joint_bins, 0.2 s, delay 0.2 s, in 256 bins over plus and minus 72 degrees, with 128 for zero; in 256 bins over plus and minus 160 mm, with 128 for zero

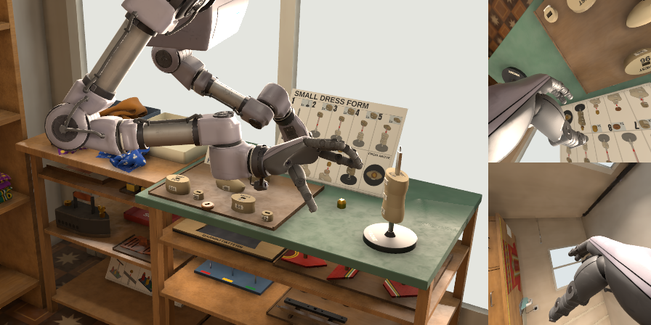R joints -40 14 138 97 17 -132, 381 -298 401, 80 -52 -32, 58 49 65, 96, tips 15 -12 123, 26 105 124, 5 106 125, -16 106 122, -40 102 103. L joints -46 11 113 -32 -51 -66, 179 452 204, 28 90 -34, -28 41 87, 70, tips 15 -4 125, 24 -89 125, 5 -89 126, -11 -40 66, -27 -37 59. Torso joints 711. Base. Camera 526 -1415 896, -25 89 -38, 96 28 2

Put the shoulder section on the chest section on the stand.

128 128 128 128 128 128 255 128 128 128 128 128 128 128 128 128 128 128 128 128 128 128 123 128 123 118 132 111 186 128 128 128 128 128 128 128 128 128 128 128 128 128 128 128 128 128 128 128
